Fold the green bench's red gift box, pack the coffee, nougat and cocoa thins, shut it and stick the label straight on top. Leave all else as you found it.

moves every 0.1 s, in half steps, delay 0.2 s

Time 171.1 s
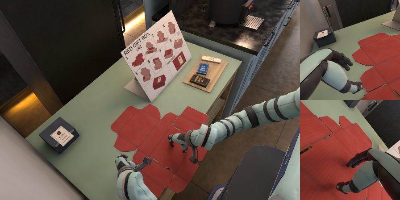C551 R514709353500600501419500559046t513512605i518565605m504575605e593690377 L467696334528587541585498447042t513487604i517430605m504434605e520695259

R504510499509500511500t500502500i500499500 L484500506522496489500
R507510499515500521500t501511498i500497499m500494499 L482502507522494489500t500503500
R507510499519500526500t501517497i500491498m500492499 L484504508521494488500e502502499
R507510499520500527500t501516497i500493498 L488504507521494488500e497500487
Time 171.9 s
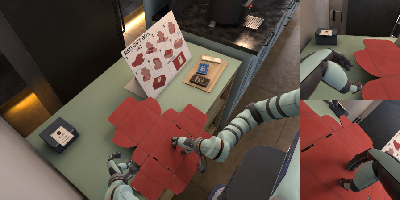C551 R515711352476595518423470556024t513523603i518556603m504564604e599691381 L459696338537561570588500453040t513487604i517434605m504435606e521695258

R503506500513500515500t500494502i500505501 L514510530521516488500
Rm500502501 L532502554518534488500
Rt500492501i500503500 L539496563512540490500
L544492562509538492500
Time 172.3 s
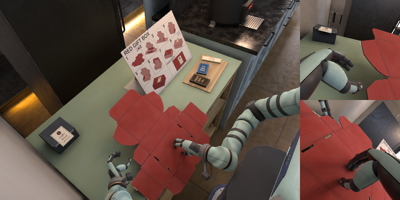C551 R516711352461587529430451552026t513523603i518560605m504563605e600690383 L458699340542546578588500453040t513487604i517434605m504435606e521695258

Ri500503500 L545490561506534495500
R498506504499500498500t500492501 L543490558503530497500
R497506505493500488500 L525498536500518500500
R494508508484500477500 L506508516
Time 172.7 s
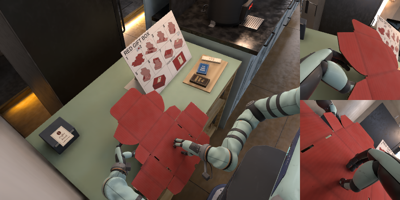C551 R516710352460587529430450551028t513522603i518562604m504563604e600690383 L468698353566535566571500430039t512487604i517434605m504435606e514690267

R492510509479500471500i500504501 L498514507
R492510509479500468500e486500493 L498516504t503501501
R492512509479500468500t500498500m500503501e482498491 L500516503t504501501
R494514508479500468500i500505502m500504502e484500487 L501518502t505502501
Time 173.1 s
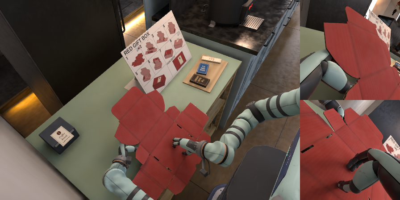C551 R516710352469592522425462554034t513515604i518561604m504563604e599690382 L472699360574534559562500422039t510486604i517434605m504435606e511688271

R495516507479500468500i500507502m500505502e483500483 L506516501t506503500e501502494
R495518507479500471500i500508502m500506502e483500483 L509514498e501504489
R498516504486500480500i501509502e490500490 L512500493t507503500e507508484
Ri501510502m500506502 L518484488
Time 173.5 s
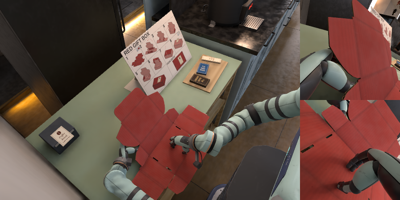C551 R515711353490599507420487558036t513513604i517561604m504563604e595690379 L472703360574534558562500422038t510486605i517434605m504435606e511688272

Rt500499501i501510502m500507502 L523480487t507503500
Ri501511501 L526484484
Ri501512501m500507502 L526488481
Ri501513501 L526492481t504504500
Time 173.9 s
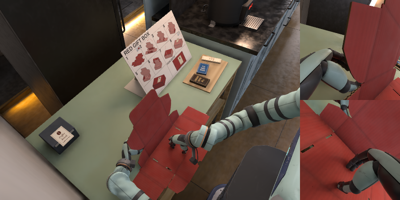C551 R514711353500600500419500559036t513514604i517561605m504564605e594690377 L475703358573534559563500422039t512486605i517434605m504435606e514690267

L526498481t502504500
Rt500497500i501514500 L524500482t501505500
Rm499506501 L515500490t500505500
Rt499496500i501514500 L505500496t499506500
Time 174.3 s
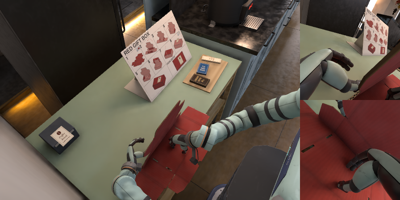C551 R515711353500600500419500559036t513515605i518563605m504565605e594690377 L481701353573535559563500422038t517486604i517434605m504435606e518693262

Ri501512500 Lt498506500
Rt500495500 Lt497506500
hold
Lt496507500
L497500500t496507500
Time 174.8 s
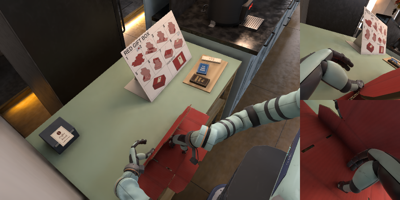C551 R514711353500600500419500559039t513514604i518566605m503566605e594690377 L483701352573534559563500422038t516485604i517434605m504435606e519694260

Rm500506502 L478500505t495507500
L458502509
Ri500507500 L448508506
L447514502502500499500t498502500
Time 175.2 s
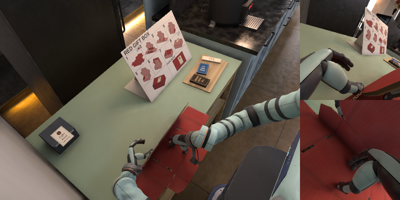C551 R515711353499600500419500559042t513513604i518569605m503566605e594690377 L480701353573534559563500422042t513490605i517434605m504435606e518693261

Rt500497501i500506500 L451524497503508497500
R501514502i500505500 L457528492502516496500t499500500
R501498502i500504500 L474516493502512496500t501498500
R503484503 Lt502496500
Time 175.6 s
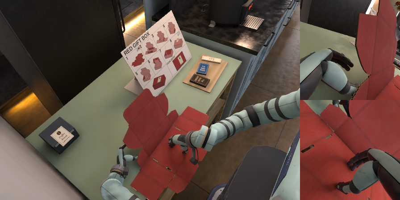C551 R514711353500600500419500559043t513512604i518570605m503566605e594690377 L469706353577532556559500419044t511491605i517434605m504435606e509688267

R501482502t500501500i500497500
Ri500494500m500497499
Rt500503500i500493500m500495499
Rm500495499 L503498500
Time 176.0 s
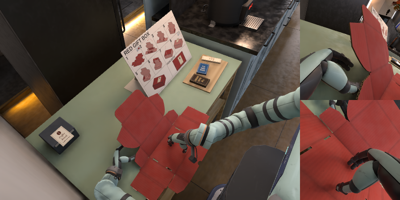C551 R514709353501600499419501559048t513510605i518571605m503571607e593691376 L466707352579530553556500417041t512488605i517434605m504435606e505684270

R503498500t500501499m500497499
R503498503500496500500t500496499i500504500m500503499
R505498512500472500500t500490500i500510500m500510500
R507496521500446500500t500485500i500515500m500515500
